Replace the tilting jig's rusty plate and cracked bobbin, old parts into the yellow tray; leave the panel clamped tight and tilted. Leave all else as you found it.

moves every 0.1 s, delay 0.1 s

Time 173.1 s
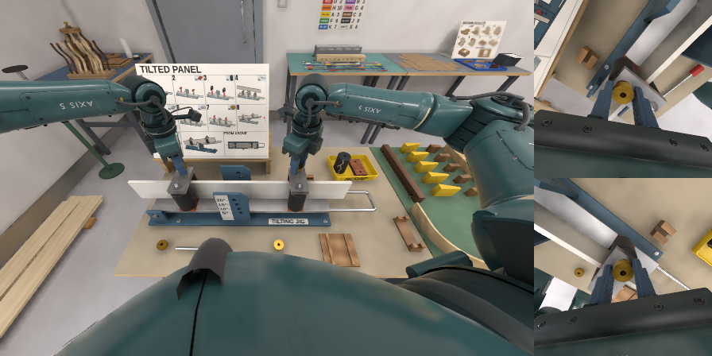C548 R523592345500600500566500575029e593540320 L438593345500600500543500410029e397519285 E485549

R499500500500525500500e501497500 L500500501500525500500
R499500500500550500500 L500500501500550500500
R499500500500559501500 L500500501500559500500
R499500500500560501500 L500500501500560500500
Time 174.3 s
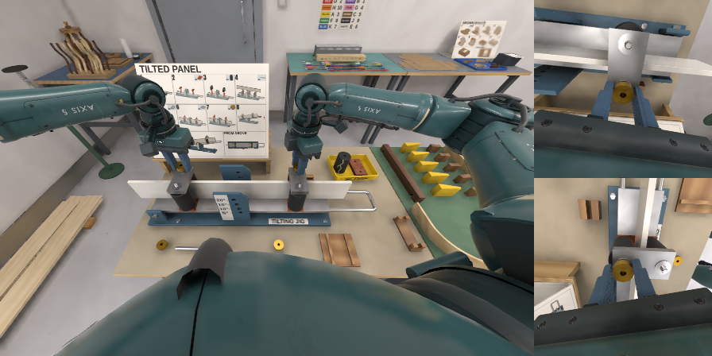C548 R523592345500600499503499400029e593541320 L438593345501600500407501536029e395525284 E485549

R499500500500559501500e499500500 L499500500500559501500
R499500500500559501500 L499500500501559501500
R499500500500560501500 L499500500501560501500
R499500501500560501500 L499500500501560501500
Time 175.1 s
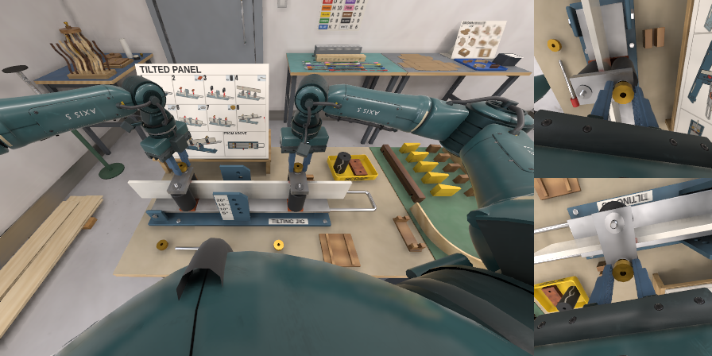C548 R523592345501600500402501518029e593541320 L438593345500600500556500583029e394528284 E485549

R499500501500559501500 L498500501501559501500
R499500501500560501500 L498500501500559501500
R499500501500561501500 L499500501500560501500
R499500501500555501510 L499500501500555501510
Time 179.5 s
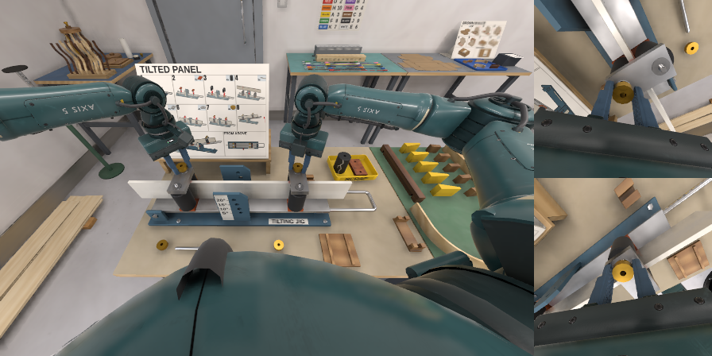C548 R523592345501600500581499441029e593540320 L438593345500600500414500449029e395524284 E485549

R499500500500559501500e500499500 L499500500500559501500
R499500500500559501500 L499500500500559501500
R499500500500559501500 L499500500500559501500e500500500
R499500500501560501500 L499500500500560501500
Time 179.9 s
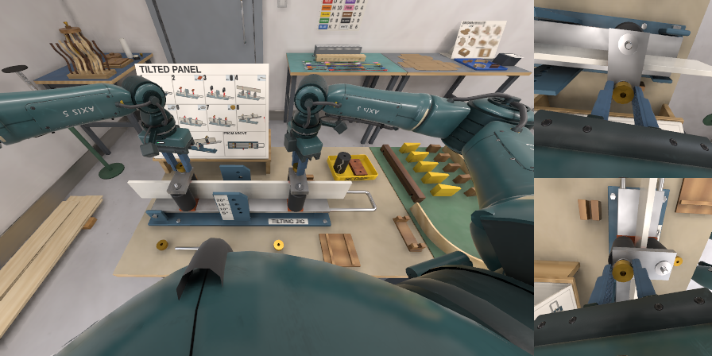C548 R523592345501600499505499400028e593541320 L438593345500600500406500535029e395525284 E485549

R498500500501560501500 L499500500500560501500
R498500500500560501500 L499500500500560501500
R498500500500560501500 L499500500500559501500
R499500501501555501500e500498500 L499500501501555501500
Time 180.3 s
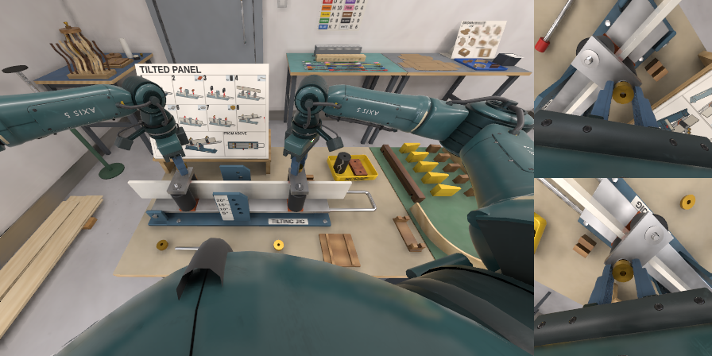C548 R523593345501600499425500434028e593542320 L438593345500600499469501595029e394527284 E485549

R499500501501534501500 L499500501501535501500
R499500501500512501500
hold
hold
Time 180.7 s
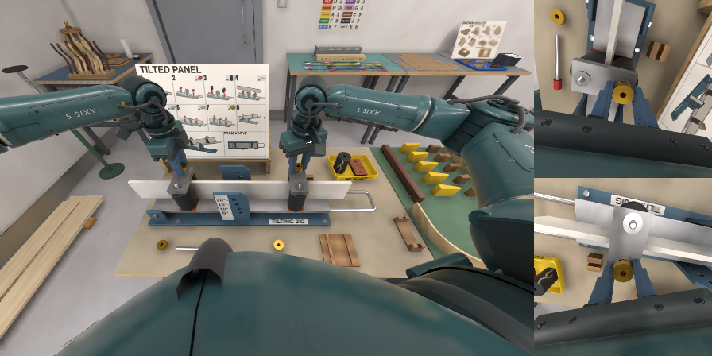C548 R523592345501600500408500460028e593541320 L438593345500600499500501600029e394527285 E485549

R499500501500508501500 L499500501501507500500
R499500501500515501500 L499500501501515500500
R499500501500517501500 L499500501501518500500
R499500501500518501500 L499500501501518500500
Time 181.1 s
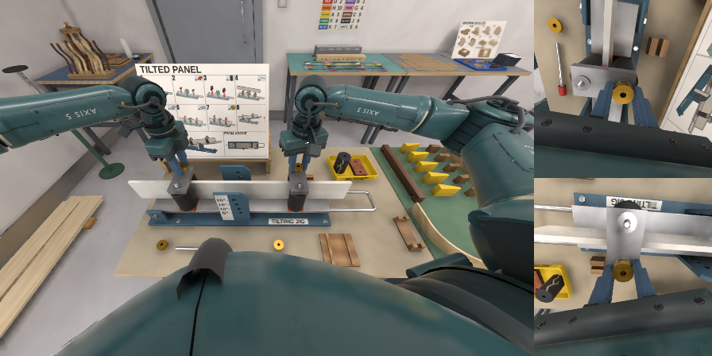C548 R523592345501600500403500477028e593541320 L438593345500600499518500598029e394528285 E485549

R499500501500518501500 L499500501501518501500
R499500501500518501500 L499500501501518501500
R499500501500518501500 L499500501501518500500
R499500501500518501500 L499500501500518500500
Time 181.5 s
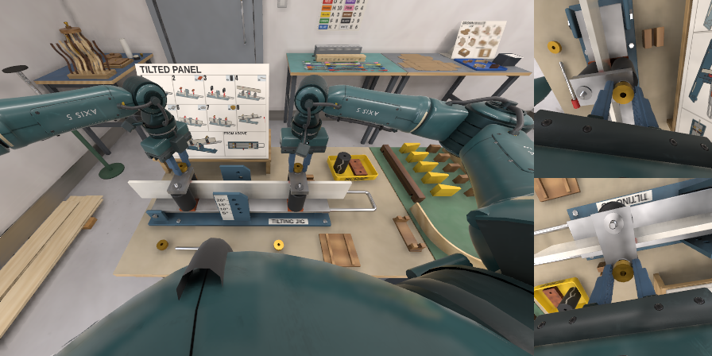C548 R523592345501600500400501504028e593542320 L438593345500600500544500590029e394528285 E485549

R499500501500519501500 L499500501500518500500e500496499
R499499501500518501500 L499500501501517500500
R499499501500514501500 L499500501500512500500
R499500501501510501500 L499500501500508500500
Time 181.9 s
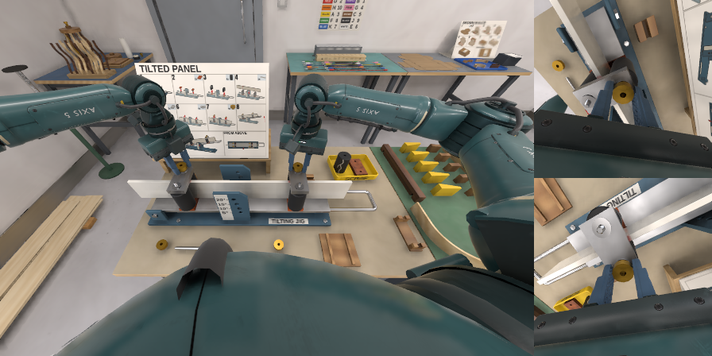C548 R523592345501600499404501528028e593542320 L438593345500600499564500577029e394527284 E485549

R499500501501507501500 L499500501501507500500
R499500501500507501500 L499500501501506500500
R500500500500499500500 L500500500500498500500
hold
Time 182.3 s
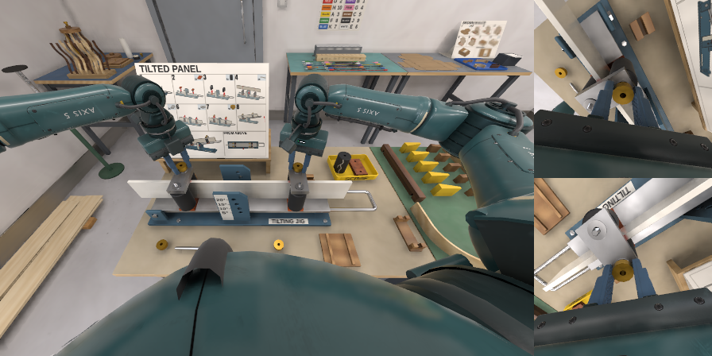C548 R523592345500600500406500533029e593542320 L438593345500600500568500573028e394527284 E485549

hold
hold
hold
L500500500500507500500
L500500500500515500500
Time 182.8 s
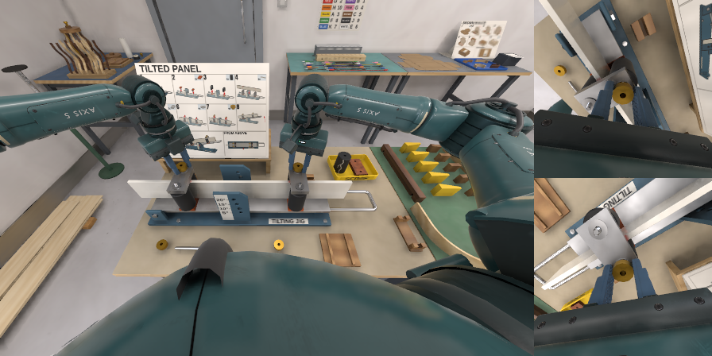C548 R523592345500600500405500532029e593542320 L438593345500600500570500572028e394527284 E485549

L500500500500518500500
L500500500500518500500
L500500500500518500500
L500500500500517500500
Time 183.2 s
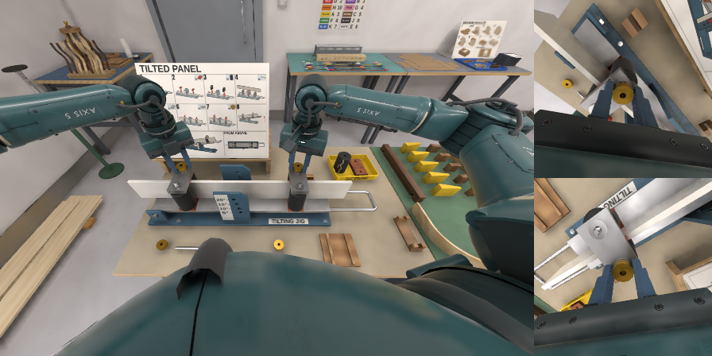C548 R523592345500600500405500532029e593542320 L438593345500600500586500551028e394528284 E485549

L500500500500513500500
L500500499500509500500
L500500499500508500500
L500500499499507500500
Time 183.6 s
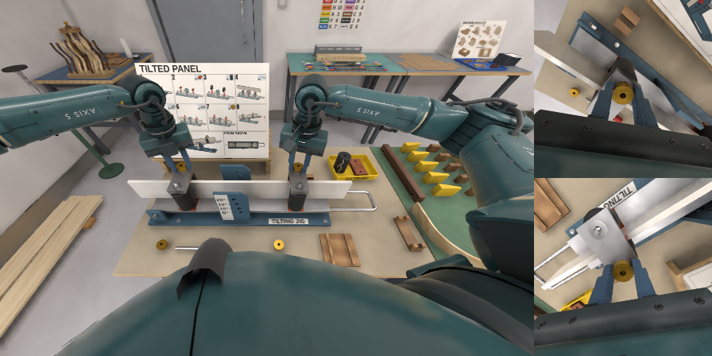C548 R523592345500600500405500532029e593542320 L438593345500600500592500538028e394528284 E485549

L500500500499507500500
R500500500500500500500 L500500500500500500500
hold
hold
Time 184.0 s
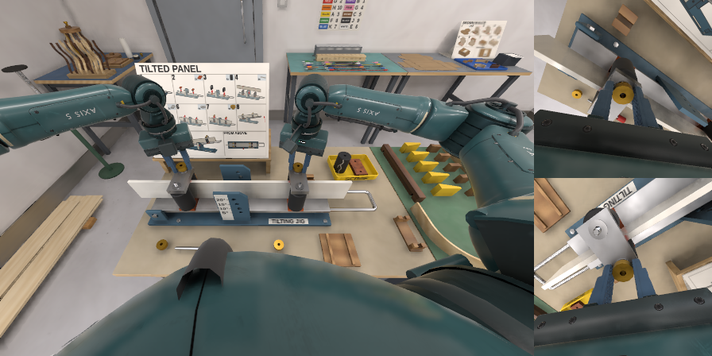C548 R523592345500600500405500532029e593542320 L438593345500600499593500536028e394528284 E485549

hold
hold
R500500500500500500511 L500500500500499500512
hold
hold
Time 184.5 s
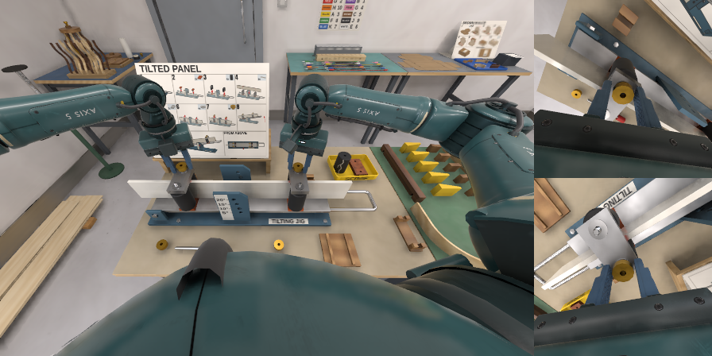C548 R523592345500600500405500532040e593542320 L438593345500600499593500536040e394528284 E485549

hold
hold
R500493500 L500495500
R500481500 L500487500
R498477495500492500500 L500482499
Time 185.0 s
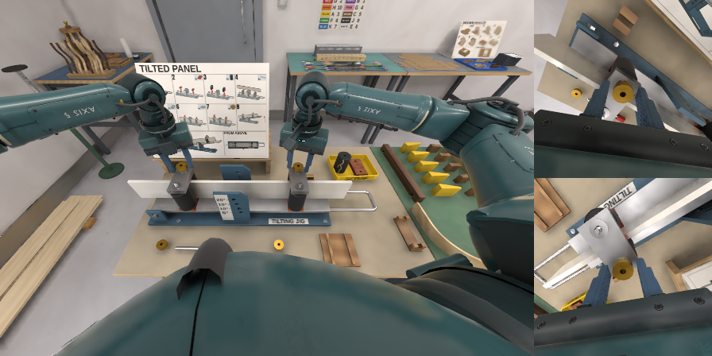C548 R523588345500600500405500532040e593541320 L438590345500600499593500537040e394527284 E485549

R496482487500479500500 L499481497500499500500
R493490480500465500500 L497484492500497500500
R491498475500455500503 L495491486500494500500
R490502472500449499500 L492497480500491500500
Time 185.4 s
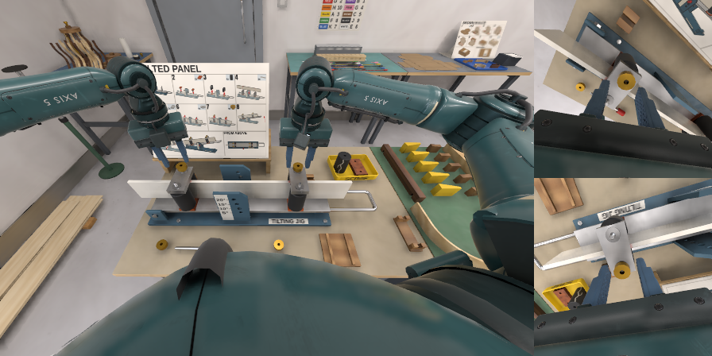C548 R520583337500600500401500484042e592539320 L437584342500600500591500541040e392524281 E485549

R491503471500448499500 L489501475500489500500
R491505472500448500500 L488504470500488500500
R491508474500448500500e494501503 L488505468500486500503
R492511475500448500500 L487509467500484500500e480502475
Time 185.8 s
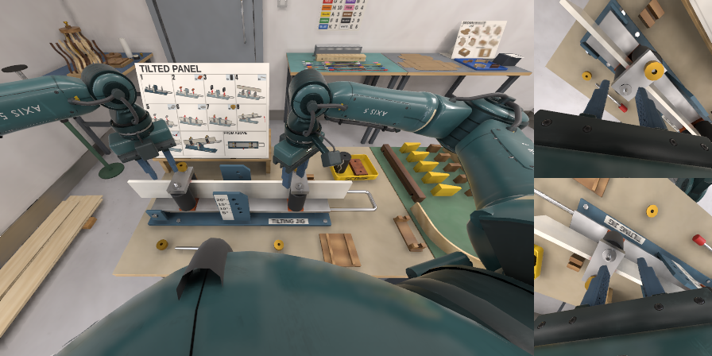C548 R516585325500600500442501419043e590540322 L432584329500600500582500557043e383524272 E485549

R492513477500448500500 L487514468500483500500e481501474
R493516480500448500500 L489518471499484500500
R494520482500448500500 L489523473499484500500
R494522483500448500500 L491526477500484500500
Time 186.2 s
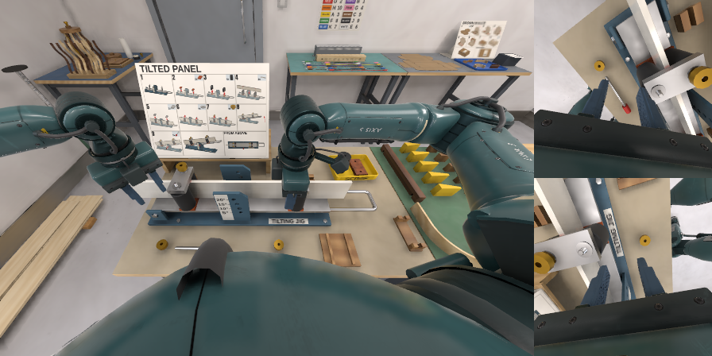C548 R513593316500600500517500401043e588543323 L427592316500600500565500576043e375526262 E485549

R494524485500448500500 L492530480500484500500
R495526486500448499500 L493531483500485500500
R496527487501448499500 L493532484500486500500
R496528487500448500500 L494533485500486500500
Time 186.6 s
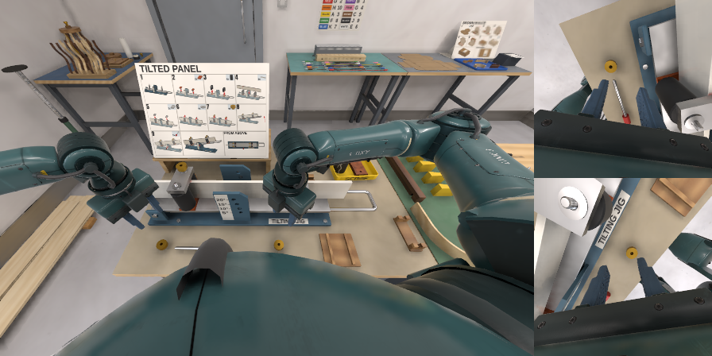C548 R511604309500600500582500443043e584549323 L423606308500600500546500589043e372532256 E485549

R495527486500448500500e493507502 L495534486500486500500
R496529487500449500500e491506502 L495533489500488500500
R496532489500451500500 L497530493500492500500
R497532492500461500500 L498525497500495500500
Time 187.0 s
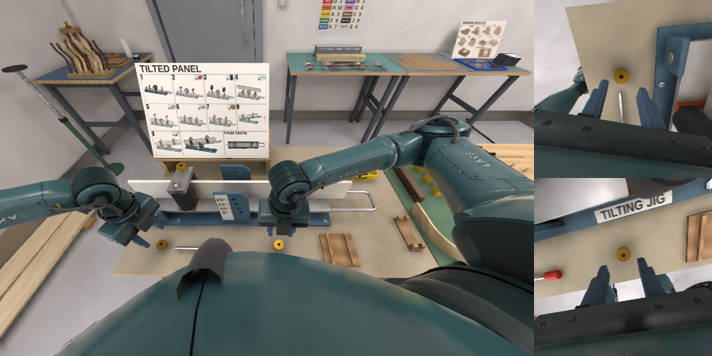C548 R509617304500600500599500516043e581552324 L422620303500600500530500596043e371538254 E485549

R499528497500476500500 L500519499500497500500
R500518499500488500500 L500511500
hold
R500501500
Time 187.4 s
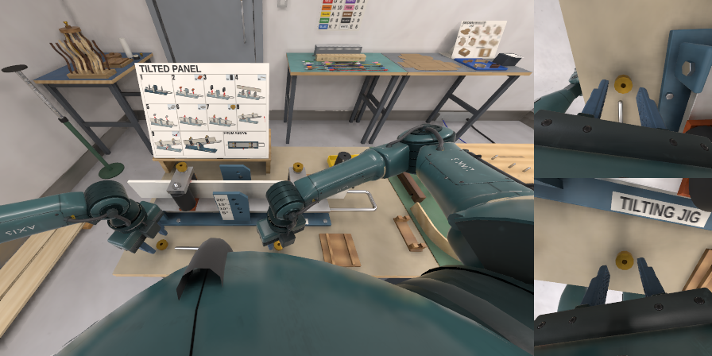C548 R509625302500600500592500539043e579555324 L421626303500600500527500596043e372541255 E485549

hold
hold
R501504501500507500500 L500505500500502500500
R502511501500517500500 L501513500500504500500
R501516501500517500500 L501517500500505500500
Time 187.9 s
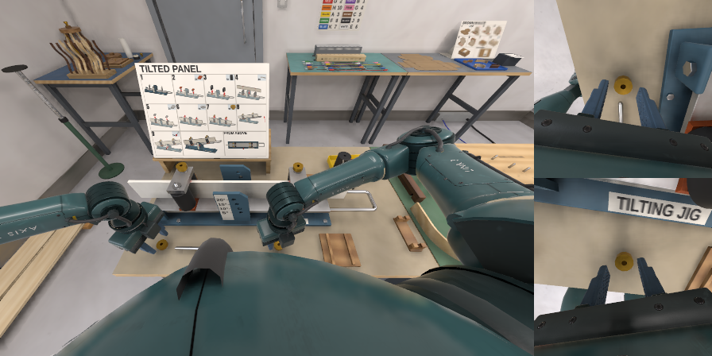C548 R509628303500600500596500527043e580557323 L422628303500600500530500595043e372542255 E485549

R501517501500510500482 L501516500500503500482e503503506
R500512500 L500511500
hold
hold
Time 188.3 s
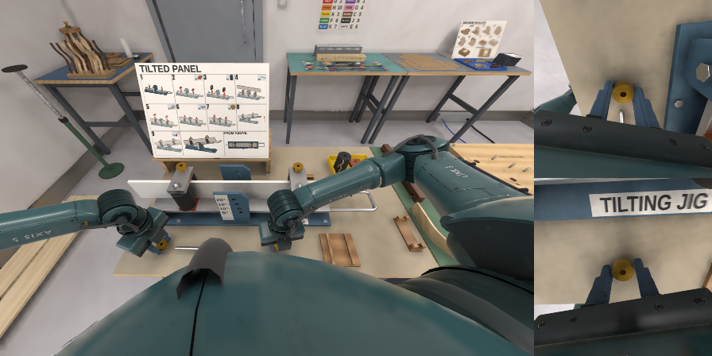C548 R509633303500600500598500519029e580560322 L422633303500600500532500595029e373543257 E485549

hold
hold
R500492500500499500500 L500486500500489500496
R500483500500498500500 L500471500501475500500
R500475500500495500500 L500459500501462499500
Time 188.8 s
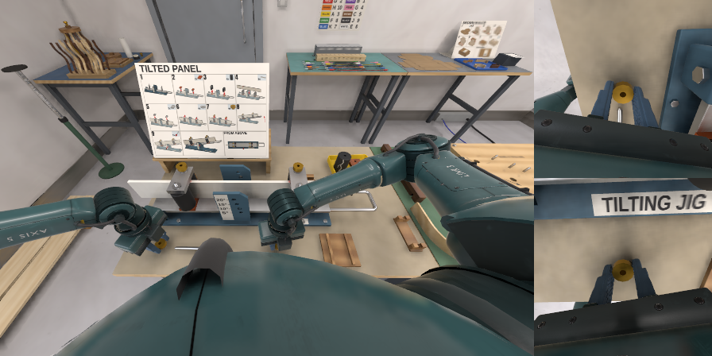C548 R509629303500600500598500520029e580559322 L422627303500600500514500599029e372541255 E485549

R500470500500492500500 L501454499500452499500
R500465500500491500500 L501451500500446499500
R500464500500491500500 L500453501500446500500e497483495
R500464500500490500500e500488502 L502457503500446500500e500483500
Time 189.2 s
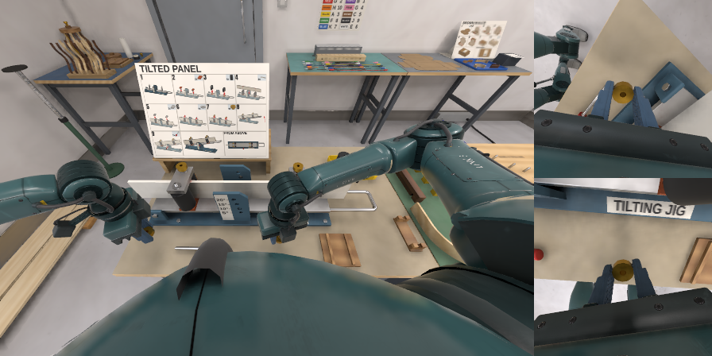C548 R509615303500600500595500532029e581551324 L422606303500600500442499582029e370535251 E485549

R501464500500490500500e500478504 L505462506500445499500e502486505
R502465502500490500500 L508471511500445499500e505488511
R502465506500488500500 L511477516500445499500
R505468513500486499500 L513482518500446500500
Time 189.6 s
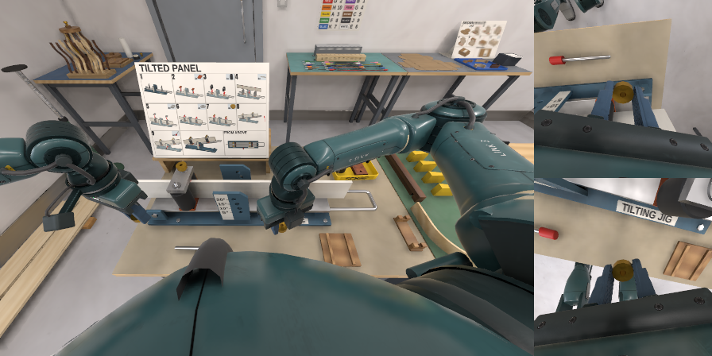C548 R510598304499600500588501548029e582541325 L425592308500600500401500512029e372529255 E485549

R507471519500486499500 L514485520500446500500
R509475524500485500500 L515487522500445499500
R510479528500484500500 L516489523500445499500e514491523
R511485531500483500500 L516492522500446500500
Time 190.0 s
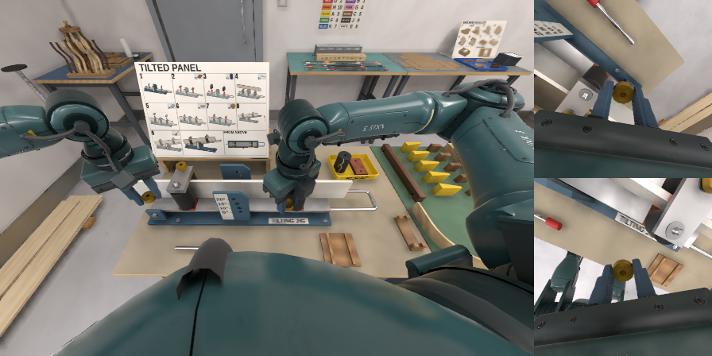C548 R513587314500600499575501567029e588534323 L432586317500600499423500436029e377526265 E485549

R512489532501483500500 L515494522501445500500
R512494530501485499500 L516496523501446499500
R510497528501487499500 L516498523501447499500
R508499522500490500500 L514500520500454500500
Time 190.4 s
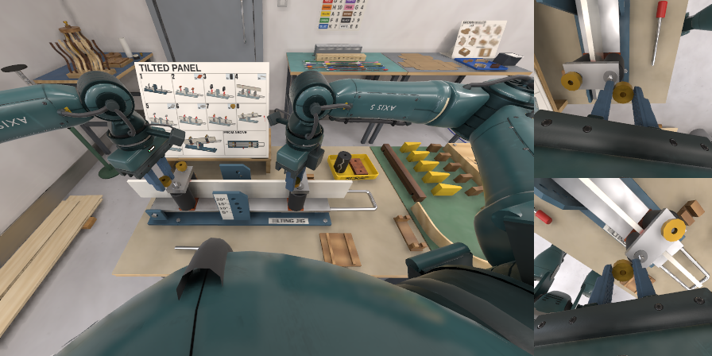C548 R518584327500600500557500582029e593533321 L438584327500600500495500400029e385524274 E485549

R506500514500493500500e503498498 L510501515500464500500
R503500507501496500500e501497499 L506500508500480499500
Re502498499 L502500503501493499500
L500500500
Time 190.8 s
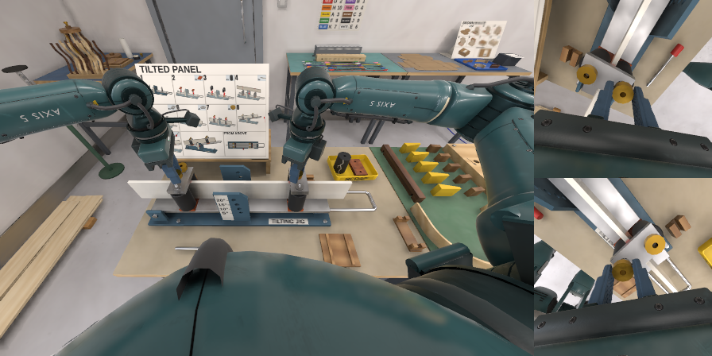C548 R520585331500600500551500586029e594534320 L441586331501600500528500404029e388525278 E485549

hold
R501500499 L499500500
R505504497 L494504498
R509509495 L490509497
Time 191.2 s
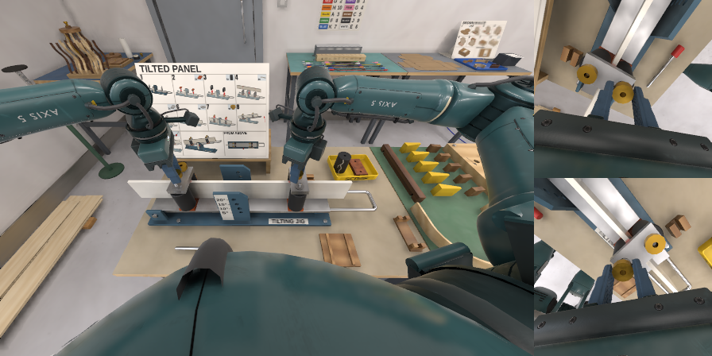C548 R521585331500600500552500586029e595534319 L440586331501600500528500404029e387525277 E485549

R507510496 L492510497
R504509498 L496509498
R502509499 L498509499
R500508500 L499508500
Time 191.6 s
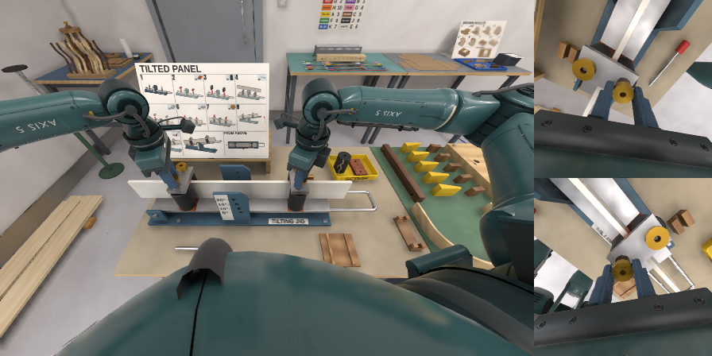C548 R523590330500600500552500586029e597536318 L438590330501600500528500404029e385527276 E485549

L500504500
R500501500
hold
hold
R500500500499525500490 L500502500500524501490
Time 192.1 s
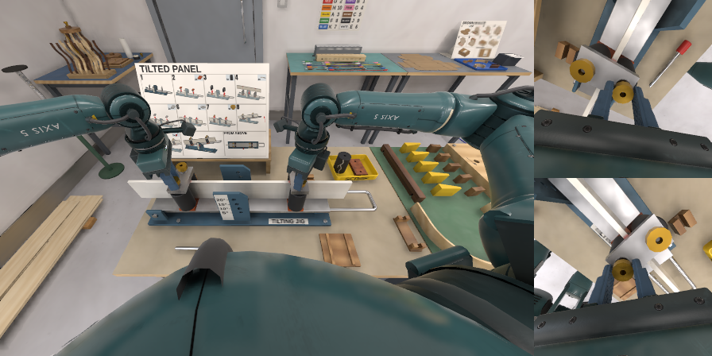C548 R523591330500600500552500586029e597536318 L438591330501600500528500404029e385527276 E485549

R500500500499550500500 L500502500500549501500
R500500500499558500500 L500502500500559501500e501500501
R500500500499559501500e502498499 L500502500500561501500
R500500500499560501500 L500502500500561501500
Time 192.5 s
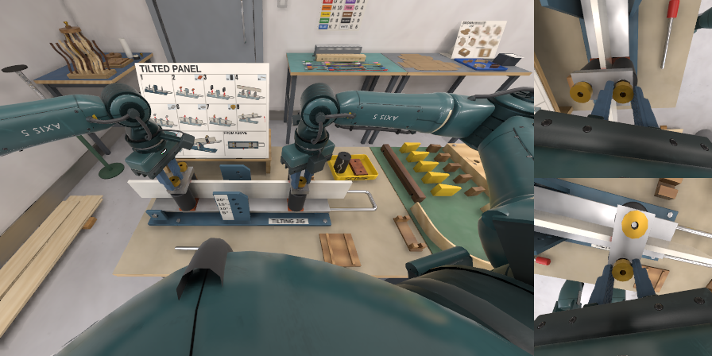C548 R523591330500600500598500522028e597536318 L438591330501600500450500413028e386528276 E485549

R500500500499559501500 L499502500500559501500
R500500500500559501500 L499502500500560501500
R500500500500559501500 L500502500500560501500
R500500500500559501500e503498499 L500502500500559501500
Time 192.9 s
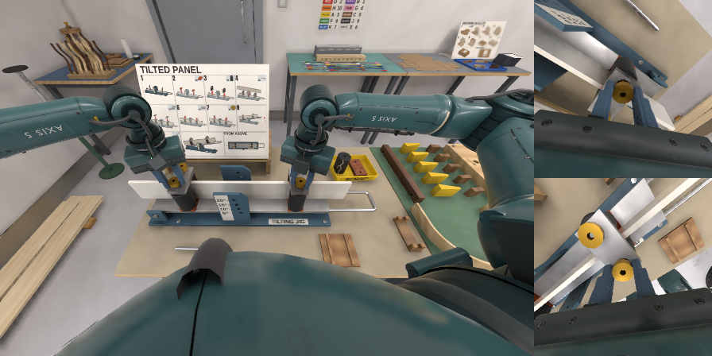C548 R523591330501600500578499438028e597538318 L438592330501600499401501484028e385529276 E485549

R500500500500560501500 L500502500500560501500
R500500500500560501500 L500502500500560501500e501500501
R500500500500560501500 L500502500501561501500
R500500500500559501500 L500502500501560501500
